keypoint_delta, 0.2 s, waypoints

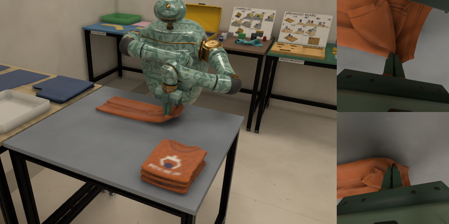R 63 620 1313, -7 100 -6, 91 4 -41, 3. L 8 624 1204, -7 100 3, 91 8 -41, 2. Base. Camera 686, 1 45 89, 100 -3 0

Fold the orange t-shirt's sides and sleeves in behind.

R493482504498499500506499497 L491482503500499501509500497 B500500500
